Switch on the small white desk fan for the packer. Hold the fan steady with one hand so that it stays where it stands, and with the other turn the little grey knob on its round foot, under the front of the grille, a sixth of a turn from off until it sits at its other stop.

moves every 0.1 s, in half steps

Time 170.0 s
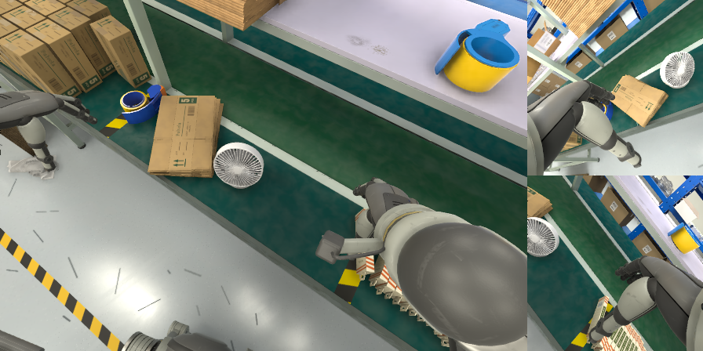C562 R540584278500600500530500595081t513490603i518589604m503590605r489590602l476588586e590571210 L426583309500600500470500405081t513510603i518411604m503410605r489410602l476412586e350576272

hold
Lt506497501i500497499m500499500
Lt531478501i501492497m500492499r500497499
Lt549452489i503479488m500478494r499490496l498496498
Lt543430472i504474481m500472489r497477487l495492494
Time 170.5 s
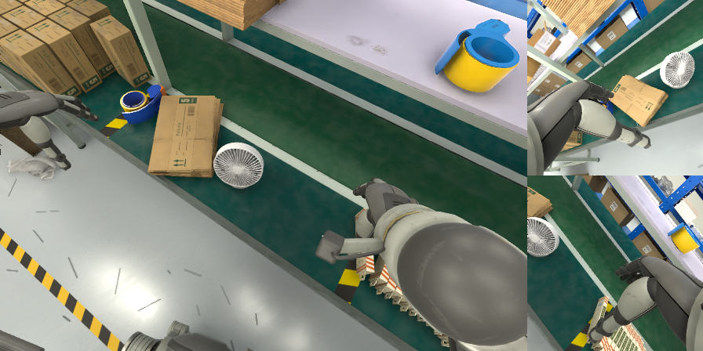C562 R540584278500600500530500595081t513490603i518589604m503590605r489590602l476588586e590571210 L426583309500600500470500405077t542492604i519403601m503401604r489406601l476412585e350576272

Lt510425460i504477481m500475486r496474483l492487488
Lt489446469m500482486r497483488l492488488
Lt483471483i501496496m500492493r499492493l495494494
Lt490490495i501498498m500499499r499497497l497497497
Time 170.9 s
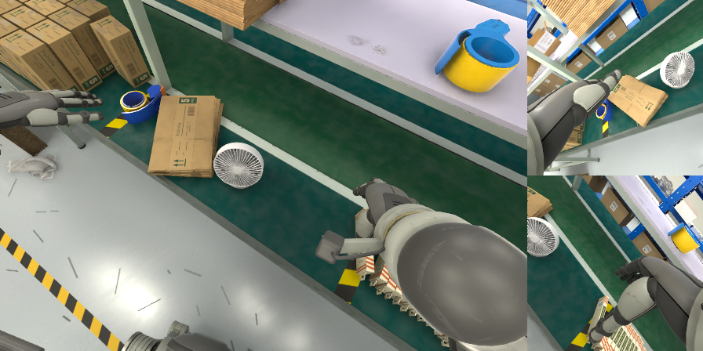C562 R540584278500600500530500595081t513490603i518589604m503590605r489590602l476588586e590571210 L426583309500600500470500405028t557420566i522383586m503375589r486382586l469401577e350576272

Lt494501505i501505505m500522514r500508507l499501501
Lt492509511i502515512m501569511r502545517l502521511
Lt486514513i501522515m501588477r505581497l510556505
Lt479516510i501518511m501566454r506575461l513566477
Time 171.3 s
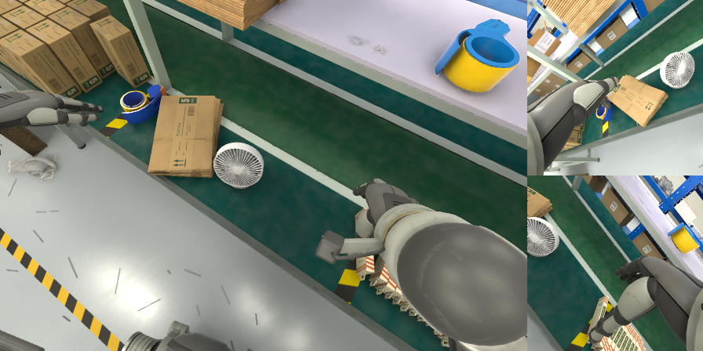C562 R540584278500600500530500595081t513490603i518589604m503590605r489590602l476588586e590571210 L426583309500600500470500405000t543423575i524396597m504441600r492426601l472424588e350576272

Lt485511505i500511505r499543449l510545461
Lt491503500i500505502r499510467l506515467
Lt498502500m500500494r501500488l503500484
Lt500502501m500499495
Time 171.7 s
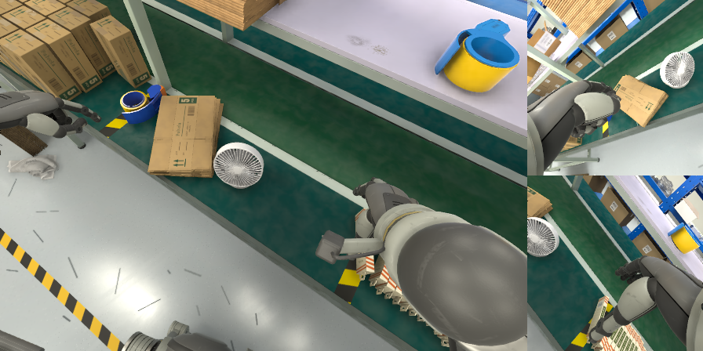C562 R540584278500600500530500595081t513490603i518589604m503590605r489590602l476588586e590571210 L426583309500600500470500405000t528432579i524407602m504467558r490469552l481470551e350576272

R499502504499500504500t500503501i500497501m500496500r500496500l500497501 L503502503501502502500l500499497
R497506512498500508500t500507501i500493501m500493500r500493500l500495503 L511506505503504505500t500502501r501499499
R493512525498500514500t500510501i500490501m500490500r500490500l500493504 L524516511507508512500t500501500
R490516539496500522500t500511500i500489500m500489500r500490500l500494503 L535524516509512519500l500500499
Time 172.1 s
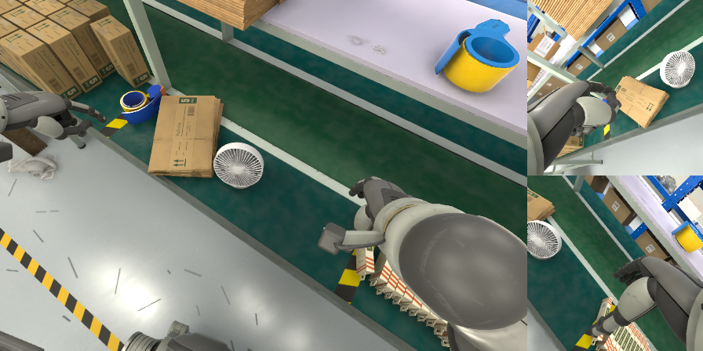C562 R538585281494600499530503595074t513496605i518582606m503583605r490583602l476583588e590572211 L428584311496600503467501406000t528435580i524407602m504466554r492468550l481469546e352576275

R486522552495500528500t500506500i500496500m500498500r500494500 L550534522514518526500
R482528561494500529500t500514501i500494501m500496500r500494500l501495502 L562544525516522531500
R478532567496498530500t500502500i500499500m500498500r500499500l501495502 L572556524518522534500
R477532570496500530500t500502500i500497500m500495500r500497500 L577562521519524536500
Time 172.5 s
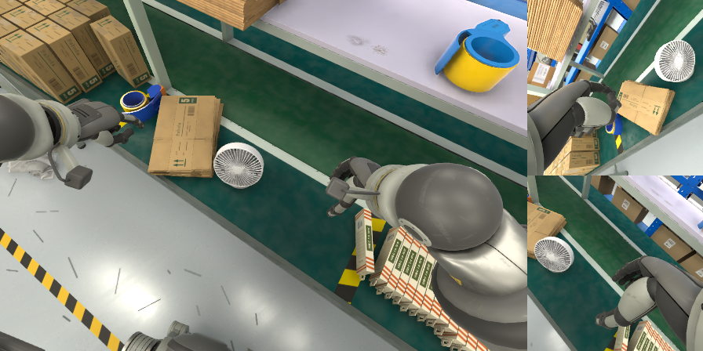C562 R535590291476597496528511595057t513507605i518575606m503578605r490576602l477578591e589576218 L438591315478597514455503411000t528435579i524408602m504466554r492468550l481469546e364578287

R477534570496500530500i500499499m500496500 L581570515521526537500e583514560
R477534570494500529500t500511499i500496500 L582576512521526537500e587516554
R475536570494500529500t502529495i500488499m500493499 L581580507519524536500e590522549
R473536569496500530500t500504500i500497500m500498500 L578584502519524536500e592528541
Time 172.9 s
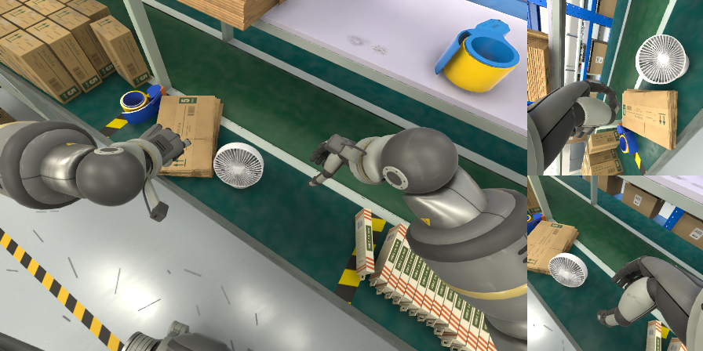C562 R529598308453588491524522595041t513517604i518569606m503572605r490574602l477575592e586582228 L457608319456582536437501422000t528435579i524408602m504466554r492468550l481469546e384581299

R474538567496500530500t500489500i500503500m500501500 L571586496522526535500e593530533
R472536567496500532500i500507500 L567586491522526535500e590530526
R469538568496500532500 L563586490519524536500e590530520
R470538566496500530500 L557584488519524536500e586530511
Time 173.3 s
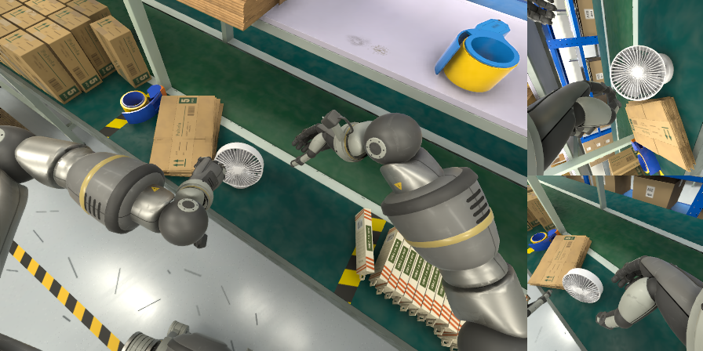C562 R523604321436576489518529594051t513508604i518572605m503572605r490574602l477575592e580589237 L470624318446564555426495433000t528435579i524408602m504466554r492468550l481469546e404588304

R468542564496500530500 L549582486519526536500e581530505
R466544563494500529500 L543580485519526536500e576528502
R467546562494500529500 L537576487519526536500e573526499
R467544555496500530500 L532566490519524536500e566522495
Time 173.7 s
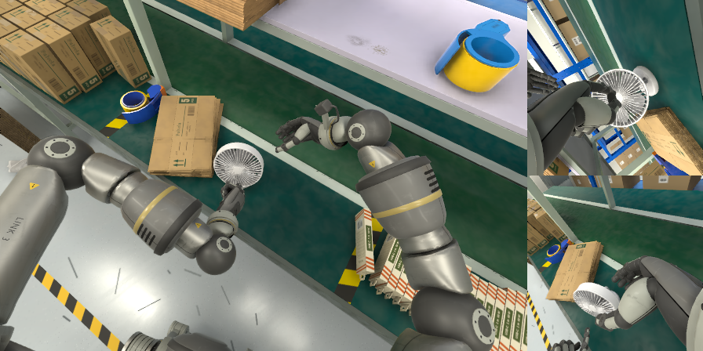C562 R515614337419557486509536593054t513506604i518573605m503573605r490574602l477575592e571598247 L481643315444536575417481448000t528435579i524408602m504466554r492468550l481469546e420594305

R465544545496500530500 L525558490519524536500e558518493
R463542538497500528500 L521552491518524534500e546520492
R466540528495500526500 L514544493516522531500e527530491
R471534517496500522500 L509534498514518526500e510534492
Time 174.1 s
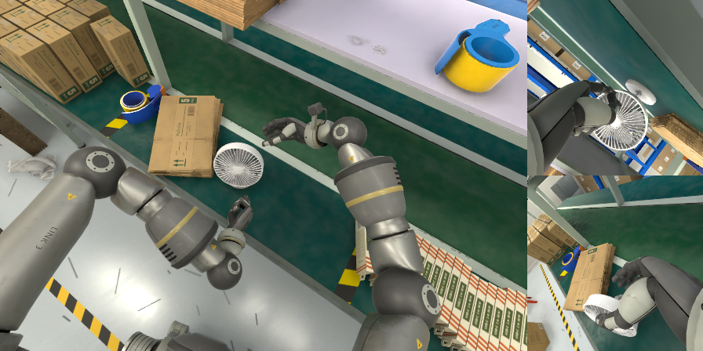C562 R507623345409539484501540591054t513506604i518573605m503573605r490574602l477575592e562607254 L486653314453511587416466459000t528435579i524408602m504466554r492468550l481469546e431599303

R478524506498500516500 L504522499511514520500e502528494
R484518500497500512500 L504514499507510514500e497520495
L502506499504506507500e497512497
R496502499 L500502500
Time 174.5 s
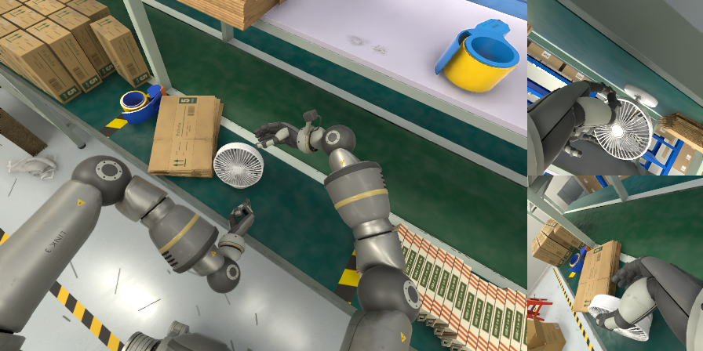C562 R504626346406530483497542591054t513506604i518573605m503573605r490574602l477575592e559611254 L487656314459500591417459463000t528435579i524408602m504466554r492468550l481469546e431604302

R500500500
hold
Ri500499500m500499500r500499500
R496508501
R489518503 L499502504e492510498
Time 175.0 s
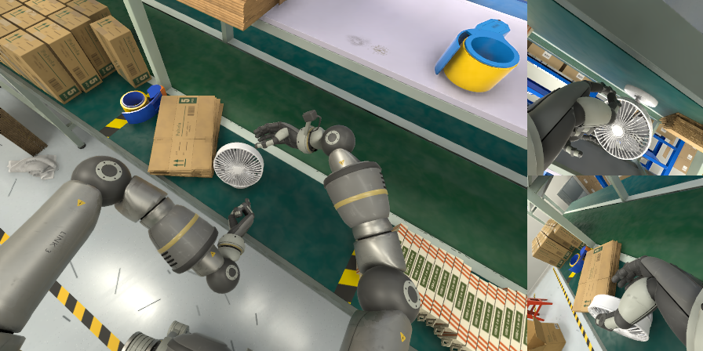C562 R503627346406530483497542591054t513506604i518572605m503572605r490573602l477575592e559611254 L487656314459500591417459463000t528435579i524408602m504466554r492468550l481469546e430604302

R481530501t500501500 L500506508e486516496
R474536497l499501500 L497510510e486518498
R469536492t500504500i500497500m500497500r500496500l500497500 L499510512e488512499
R467532491t500511500i500495500r500493500l500494500 L498510514
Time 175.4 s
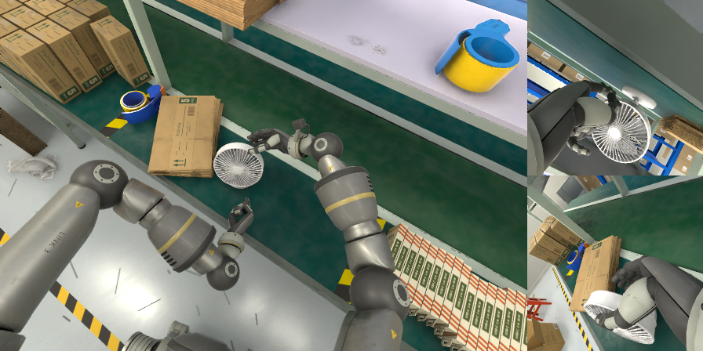C562 R498634346406530483497542591052t513507604i518571605m503571605r490572602l477574592e557615254 L487658316459500591417459463000t528435579i524408602m504466554r492468550l481469546e428607301

R473526493t500502500i500498500m500499500r500499500l500500499 L496506514
R481520493t500503500i500497500m500497500r500498500l500499500 L497508512
R491512495t500499500i500495500m500495500r500496500l500497500 L496508514
R496506499l500494500 L496508515
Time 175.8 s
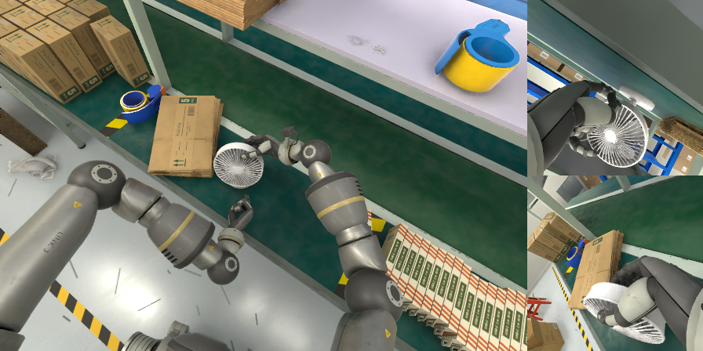C562 R494638345406530483497542591044t513512604i518568605m503569605r490569602l477571592e555617254 L486659318459500591417459463000t528435579i524408602m504466554r492468550l481469546e426607301

Ri500495500m500495500r500495500 L496504514
Ri500495500m500495500r500495500l500496500 L497504510
Ri501500500m500495500r500495500l500495500 L498502508
Ri500501500m500498500r500495500l500495500
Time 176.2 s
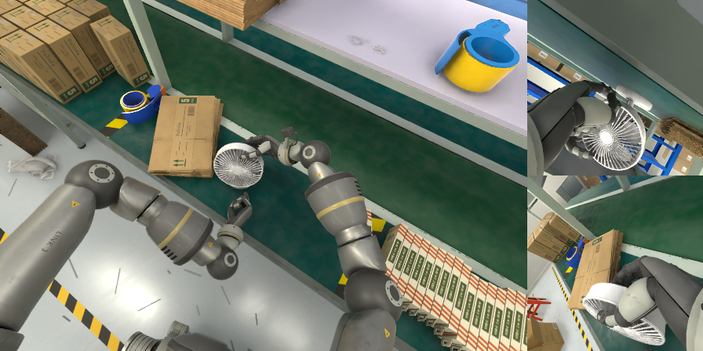C562 R494638345406530483497542591039t513511604i518562605m503562605r490562602l477564592e555617254 L485661321459500591417459463000t528435579i524408602m504466554r492468550l481469546e425607301

R500502500t501515498i500494499m500498499r500497500l500495500 L499500502
R500504500t502529493i499486497m500495498r500497499
R500508500t503538488i499481495m500492497r500495499
R500510500t503536488i499483495
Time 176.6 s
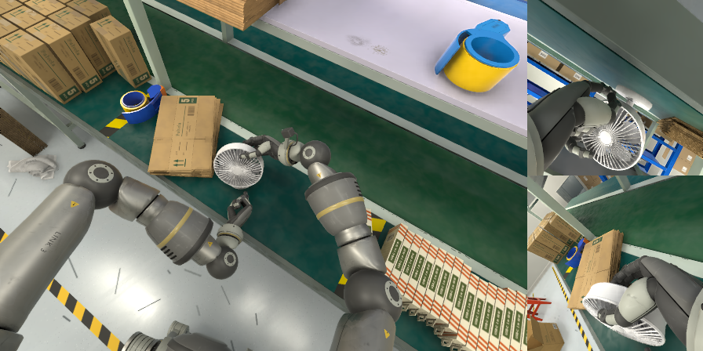C562 R494638344406530483497542591036t513513604i518561605m503561605r490561602l477560592e555618254 L485660321459500591417459463000t528435579i524408602m504466554r492468550l481469546e425607301

R500512500t503537488i499482495m500490498r500495499l500498500
Rm500491498r500495499
hold
Rt502537487i500483495l500498500
hold
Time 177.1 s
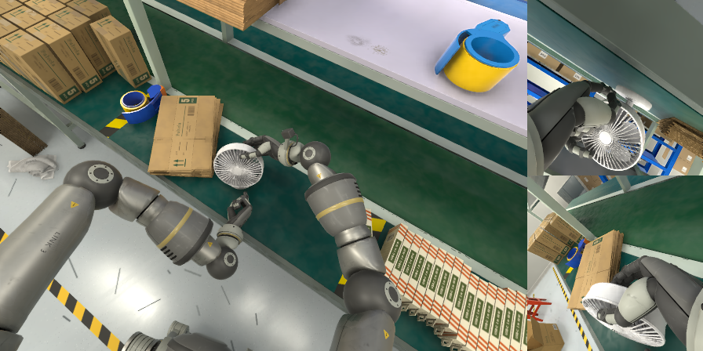C562 R494639344406530484497541591035t514513604i517560605m503560605r489560602l477558592e555618254 L485661321459500591417459463000t528435579i524408602m504466554r492468550l481469546e425607301

L500500506
L499500512500502500500
R500512500 L495500519
L493500525
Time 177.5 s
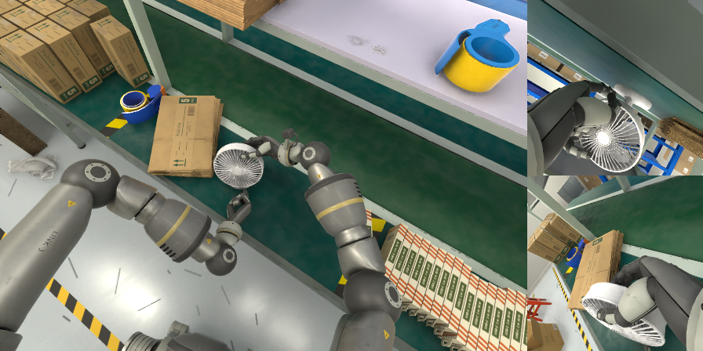C562 R494639344406530484497541591035t514513604i518560605m503560605r489560602l477558592e555618254 L485661324460500592416459464000t528435579i524408602m504466554r492468550l481469546e424607302

L495500528
L495500528
Rt500537487r501495499 L494500523
L491500516
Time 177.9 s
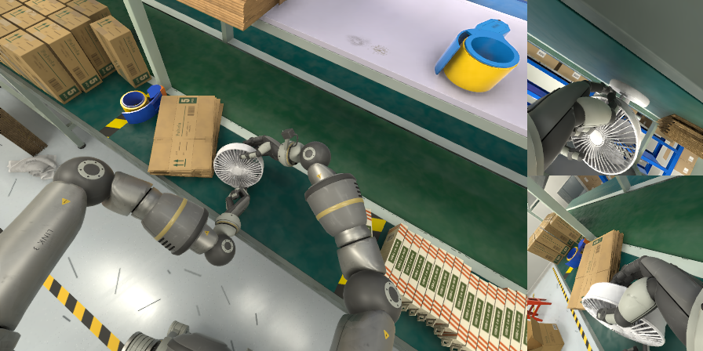C562 R494639344406530484497541591035t514513604i518560605m503560605r489560602l477558592e555618254 L484661328460500592416459464000t528435579i524408602m504466554r492468550l481469546e422605302

R500510500 L491500510
L490500506
L489500503e495492503
L487500503
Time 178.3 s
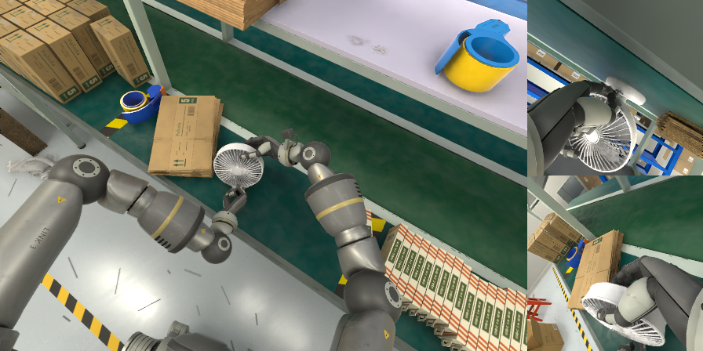C562 R494639344406530484497541591035t514513604i518560605m503560605r490560602l477558592e555618254 L481661330460500592416459464000t528435579i524406601m504466554r492468550l481469546e420604303

R502510501 L487502503
R502510501498500499500 L487504503i500503501
R504510499 L487506503
L487506503i501506502
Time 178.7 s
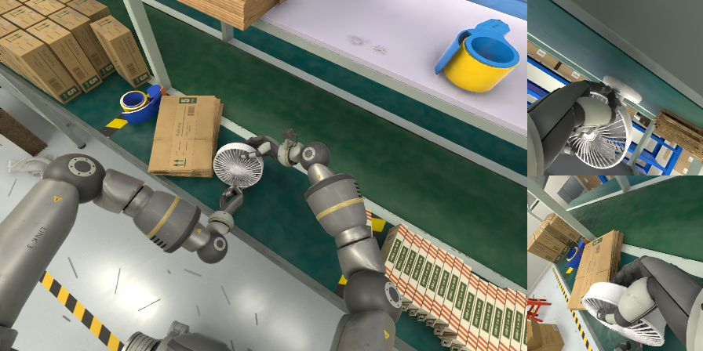C562 R494639344406530484497541591035t514513604i518560605m503560605r490560602l477558592e555618253 L479661330461500592416460464000t528435579i523405601m504466554r492468550l481469546e418604303

R506510500 L487506503
L489506503i502505502
Rt499537487 L491506504
R506512500 Li503505502
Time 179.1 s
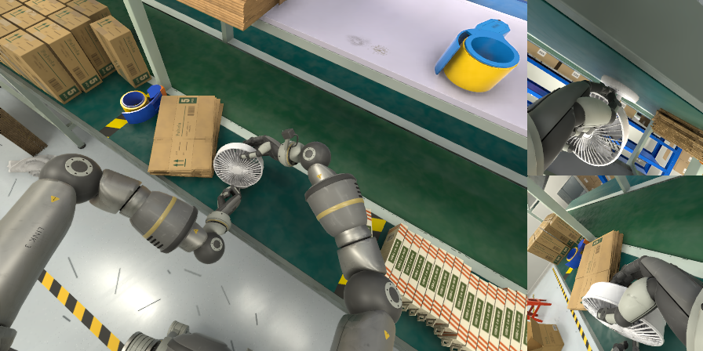C562 R494639344406530484497541591035t514513604i518560605m503560605r490560602l477558592e555618253 L478661330461500592416460464000t528435579i522406601m504466554r492468550l481469546e416604303

hold
hold
L497504505i504505502
hold
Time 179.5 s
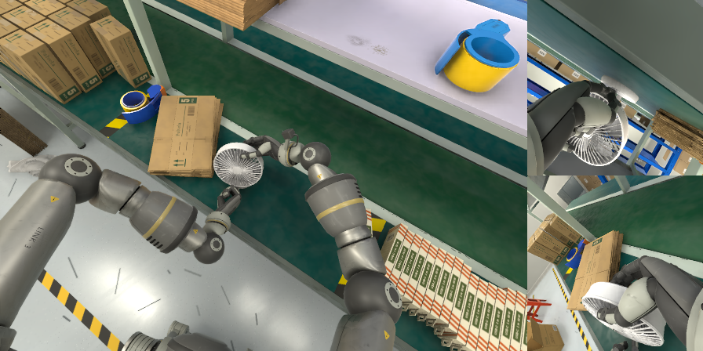C562 R494639345406530484498541591035t514513604i518560605m503560605r490560602l477558592e555618253 L478661329461500592415460464000t528435579i522407602m504466554r492468550l481469546e416604303

Li505505501
Rt498537487
hold
hold
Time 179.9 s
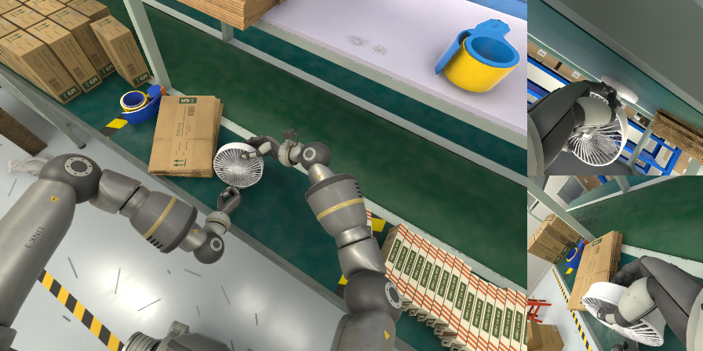C562 R494639345406530484498541591035t514513604i518560605m503560605r490560602l477558592e555618253 L478661329461501592416460465000t528435579i525409602m504466554r492468550l481469546e416604303

R501510498t497535488l501498500 L501498498
R498510499t497526493i499488497m501494498r500496499 L502496492
R500506500t499509499i500496500m500498500r500499500l500499500 L502494484i501502501
R500504500t501500500i500501500m500501500r500501500l499500500 L502496476i498497500
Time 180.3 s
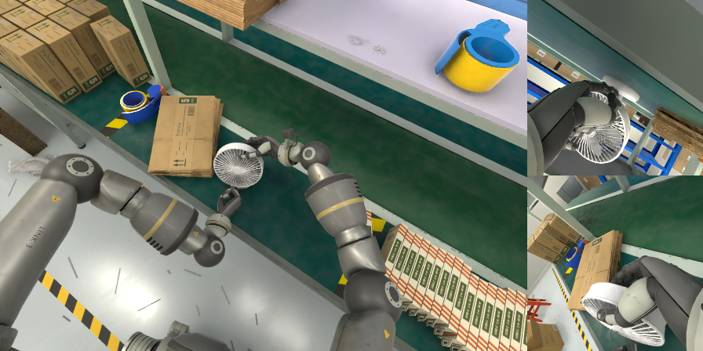C562 R494639345406530484497541591037t514512604i518561605m504561605r490560603l478558592e555618254 L478660327460500592416459464000t528435579i527411603m504466554r492468550l481469546e417604303

R500498500l499501500 L502496468i497496499
R502494501t500500499i500501500m500501500r500501500l500502500 L502494461e513502499
R504490501t499500500i500501500m500501500r500501500l500502500 L503490459
R510488503t500498500i500503500m500503500r500503500l500503500 L503488459
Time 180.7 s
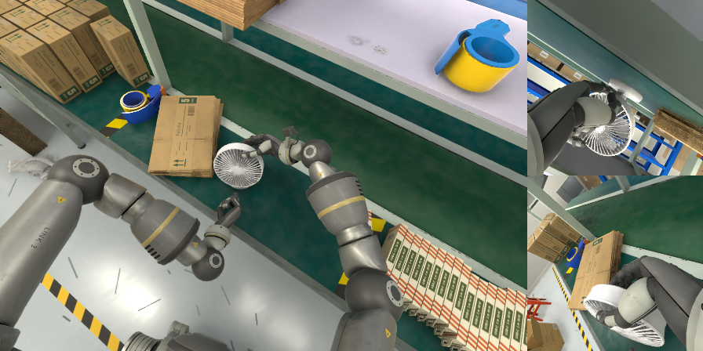C562 R494637345406530483497542591040t514510604i518563605m503563605r490562603l477560592e556617254 L478658319460500592416459464000t528435579i524408602m504466554r492468550l481469546e419605303

R517484505t500495500i500507500m500507500r500508500l500508500 L504488462
R525476509t499494500i500510500m500510500r500511500l500512500 L506486462
R534468511t499493500i499511500m500511500r500512500l500514499 L508484463
R540460513t499492500i499511500m500511500r500511499l500512498 L507484465
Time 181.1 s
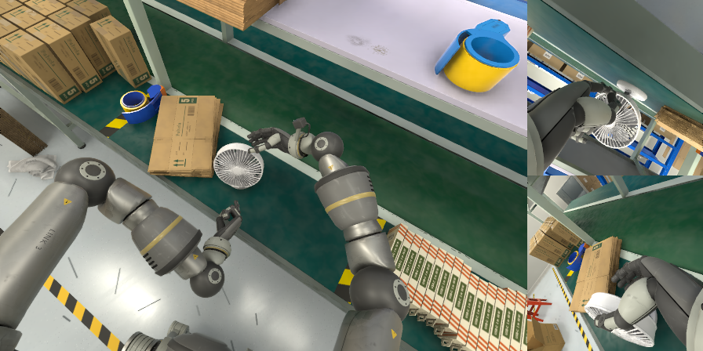C562 R499632346406530483497542591055t513504604i518572605m503572605r490573603l477573592e557614255 L479655312460500592416459464000t528435579i524408602m504466554r492468550l481469546e421606302

R546454514t499491500i500511500m500510500r500511499l500510497 L509484467
R549450517t500490500i500508500m500511500r500510500l500509496 L508486471e521498497
R544456514t500490499i500510499m500511500r500511500l499509496 L508488479
R532466511 L506492487
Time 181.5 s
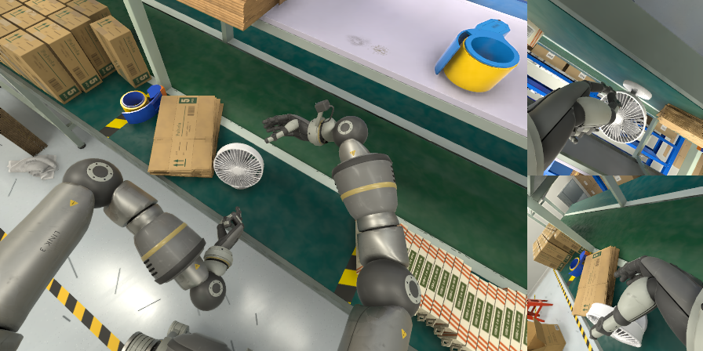C562 R509622349406530483497542591080t513492604i518585605m503586606r490586602l477585587e558608257 L480652306460500592416459464000t528435579i524408602m504466554r492468550l481469546e425606302

R517484507
R505496503l500502499
hold
hold
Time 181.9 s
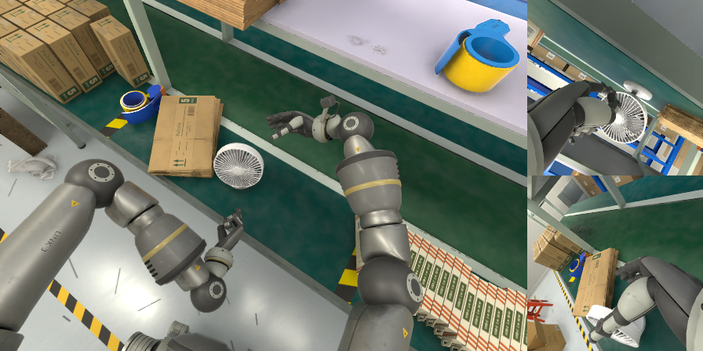C562 R512620350406530483497542591081t513489603i518589604m503590606r490590602l477587586e557606257 L481652305460500592416459464000t528435579i524408602m504466554r492468550l481469546e426607301

hold
hold
hold
hold
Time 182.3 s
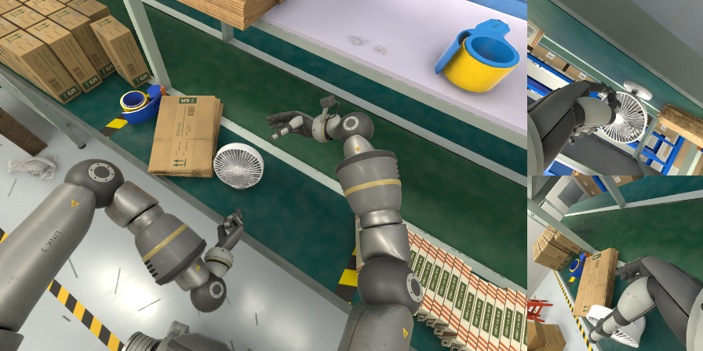C562 R511620350406530483497542591081t513489603i518589604m503590606r490590602l477588586e557606257 L481652305460500592416459464000t528435579i524408602m504466554r492468550l481469546e426606302

hold
hold
R500500500
hold
